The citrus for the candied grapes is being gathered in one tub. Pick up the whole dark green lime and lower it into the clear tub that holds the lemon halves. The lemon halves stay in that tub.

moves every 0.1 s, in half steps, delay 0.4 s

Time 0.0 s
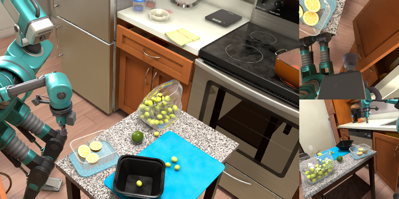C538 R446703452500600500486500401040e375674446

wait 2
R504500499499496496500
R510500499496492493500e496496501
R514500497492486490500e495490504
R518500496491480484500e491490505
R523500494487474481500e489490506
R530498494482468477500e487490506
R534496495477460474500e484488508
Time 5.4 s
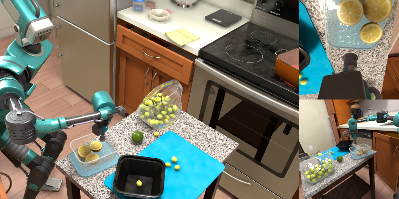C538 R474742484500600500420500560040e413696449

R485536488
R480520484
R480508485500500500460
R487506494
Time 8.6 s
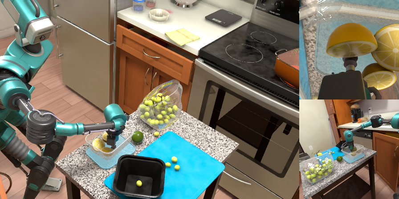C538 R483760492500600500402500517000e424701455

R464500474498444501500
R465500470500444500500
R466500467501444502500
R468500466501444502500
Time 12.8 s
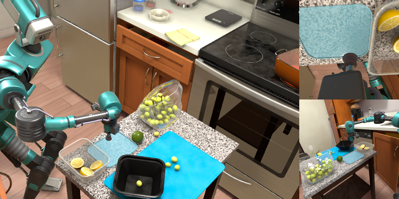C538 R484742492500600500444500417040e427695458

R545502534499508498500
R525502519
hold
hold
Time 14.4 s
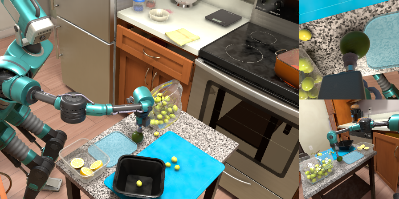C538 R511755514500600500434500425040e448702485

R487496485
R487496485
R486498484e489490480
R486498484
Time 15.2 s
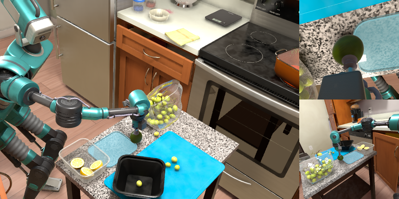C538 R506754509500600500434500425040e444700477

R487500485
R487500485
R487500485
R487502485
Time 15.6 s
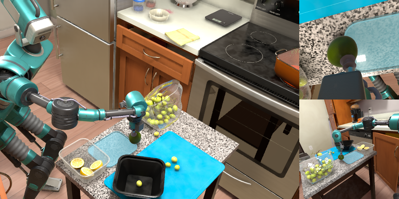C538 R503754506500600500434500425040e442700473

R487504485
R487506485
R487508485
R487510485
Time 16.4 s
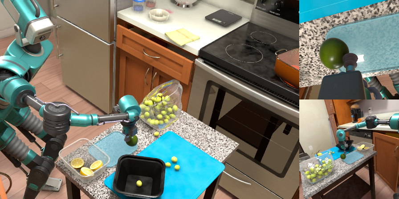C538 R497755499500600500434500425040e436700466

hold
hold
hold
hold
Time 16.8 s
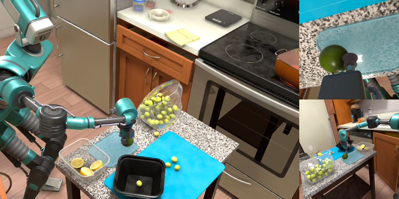C538 R495756497500600500434500425040e434700464

hold
hold
hold
hold
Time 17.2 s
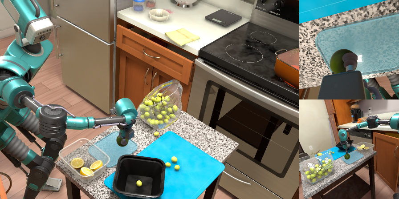C538 R495756497500600500434500425040e434700464

hold
R492502503500508500500
R483506506500518500500
R470510512500532500500
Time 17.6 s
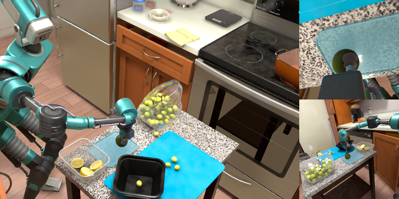C538 R495756497500600500434500425040e434700464

R460516520500544500500
R462520525500550500500
R468524530500552500500
R482528535501552502500e509504509
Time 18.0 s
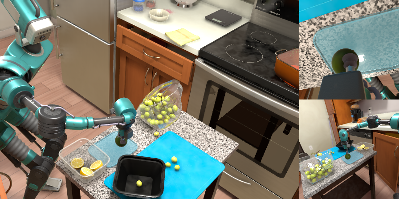C538 R492756498500600500427500432040e433701462

R496532537501548502500
R510524524500532500500
R515510506500518500500
R516504492
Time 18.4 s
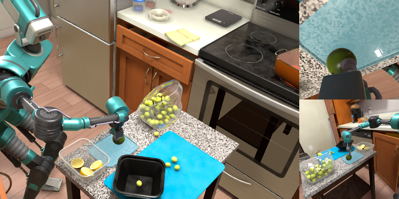C538 R485760505500600500405500468040e432701462

R519502487
R519500487
R519500487
R519502487
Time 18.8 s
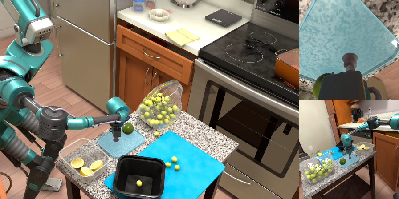C538 R487764508500600500401500485040e435703464

R518502485
R518502485
R515504487500500500460
R506506485
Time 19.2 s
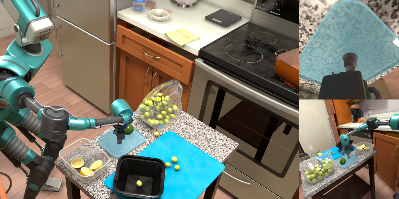C538 R491764505500600500401500485040e436703466

R501508485
R499510490
R499510496
hold
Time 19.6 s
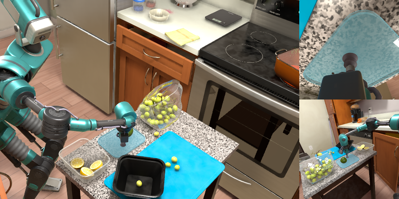C538 R495765502500600500401500485040e436704466

R500502500
hold
hold
hold
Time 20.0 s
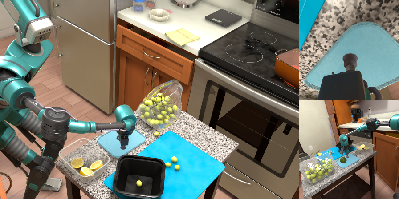C538 R494767500500600500401500485000e436705466

hold
hold
hold
hold
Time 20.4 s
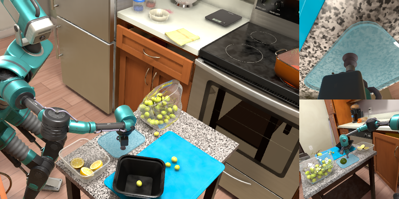C538 R494767500500600500401500485000e436705466

hold
hold
hold
hold
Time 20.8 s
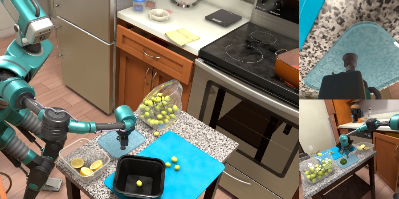C538 R494767500500600500401500485000e436705466

hold
hold
hold
hold
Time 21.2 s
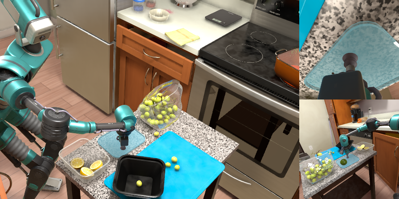C538 R494767500500600500401500485000e436705466

hold
hold
hold
hold
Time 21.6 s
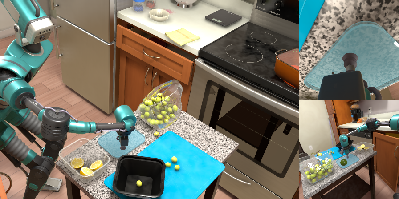C538 R494767500500600500401500485000e436705466

hold
hold
hold
hold
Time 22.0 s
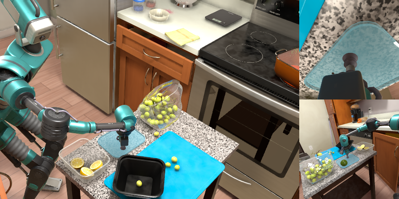C538 R494767500500600500401500485000e436705466

hold
hold
hold
hold
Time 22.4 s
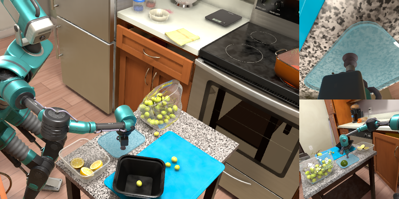C538 R494767500500600500401500485000e436705466

hold
hold
hold
hold
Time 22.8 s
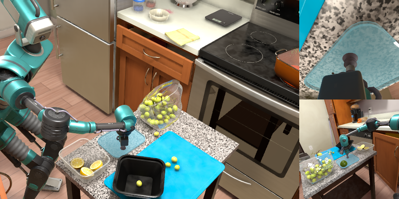C538 R494767500500600500401500485000e436705466

hold
hold
hold
hold
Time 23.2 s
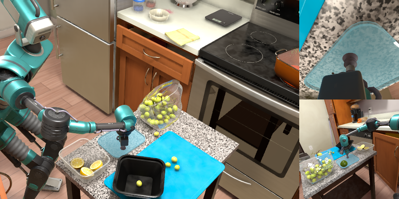C538 R494767500500600500401500485000e436705466

hold
hold
hold
hold
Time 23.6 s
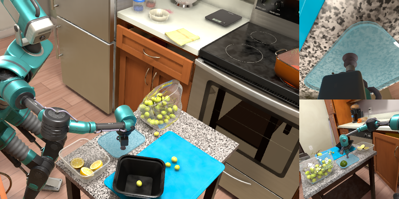C538 R494767500500600500401500485000e436705466

hold
hold
hold
hold
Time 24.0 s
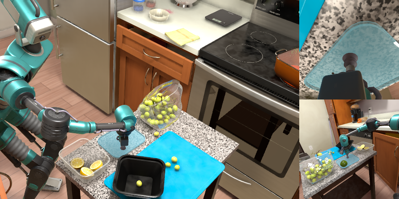C538 R494767500500600500401500485000e436705466

hold
hold
hold
hold
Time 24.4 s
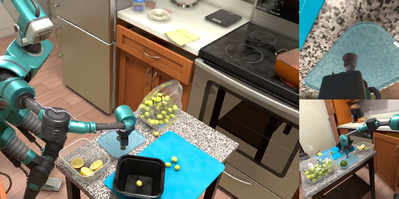C538 R494767500500600500401500485000e436705466

hold
hold
hold
hold
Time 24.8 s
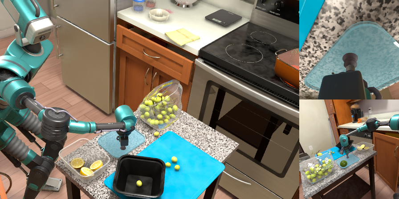C538 R494767500500600500401500485000e436705466

hold
hold
hold
hold
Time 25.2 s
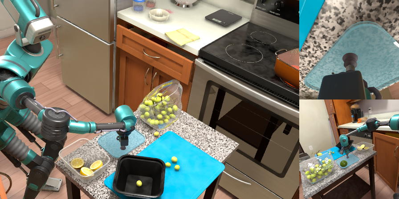C538 R494767500500600500401500485000e436705466

hold
hold
R499498498
R499496498501500504500
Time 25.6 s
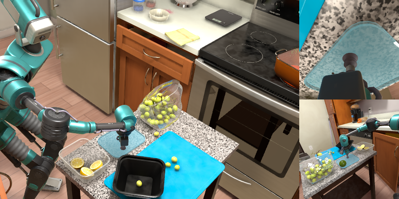C538 R494767500500600500401500485000e436705466

R499494496500500506500
R496492495501500508500
R494494489502498506500
R492498482501496502500
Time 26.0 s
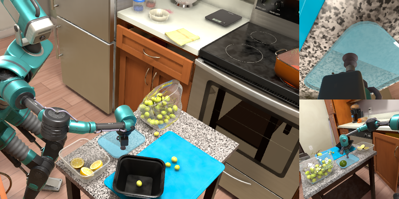C538 R494766500500600500401500485000e436705466

R489500478501496502500
R488500477501496502500
R491498478500496500500
R491498478500496500500
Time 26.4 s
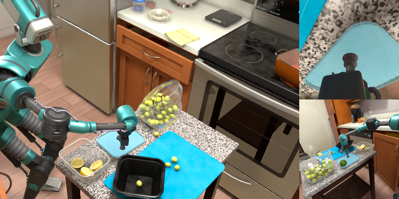C538 R493765497495600500402495483000e435705465

R492500482500496500500
R494500487
hold
R500500500503498501500
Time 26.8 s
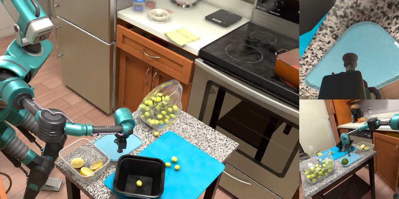C538 R491765493495600500402495481000e432705462

hold
R500500500500500500500
hold
hold
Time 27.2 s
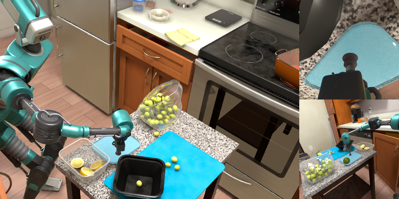C538 R490765491495600500402495479000e431705461

hold
hold
hold
hold
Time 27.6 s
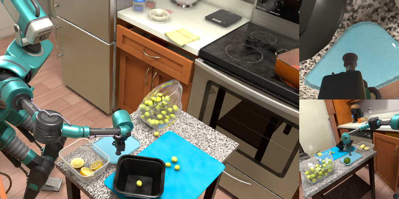C538 R490765491495600500402495479000e431705461

hold
hold
hold
hold
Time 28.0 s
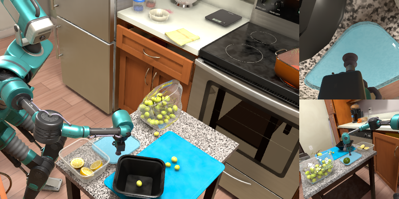C538 R490765491495600500402495479000e431705461

hold
hold
hold
hold
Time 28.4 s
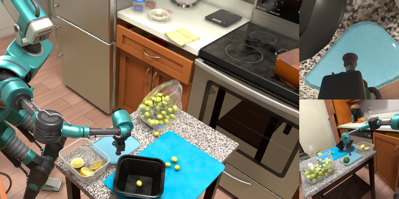C538 R490765491495600500402495479000e431705461

hold
hold
hold
hold
